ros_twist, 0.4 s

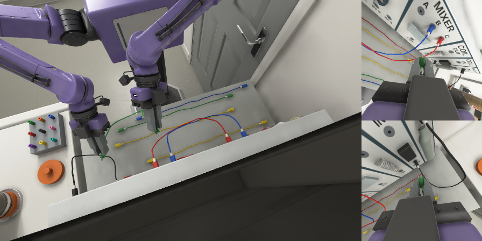R 512 -265 195, 62 -10 -78, -34 -93 -16, 14. L 516 -77 265, 66 -17 -73, 33 -81 48, 14. Base. Camera 717 -67 776, -34 13 -93, 34 94 0

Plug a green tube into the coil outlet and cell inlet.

right_twist: {linear: {x: 0.130, y: -0.008, z: 0.109}, angular: {x: 0.08, y: -0.06, z: 0.55}}
right_gripper: {position: 0.008}
left_twist: {linear: {x: 0.123, y: -0.182, z: -0.016}, angular: {x: -0.18, y: -0.19, z: -0.56}}
left_gripper: {position: 0.009}
cmd_vel: {linear: {x: 0.000, y: 0.000}, angular: {z: 0.000}}
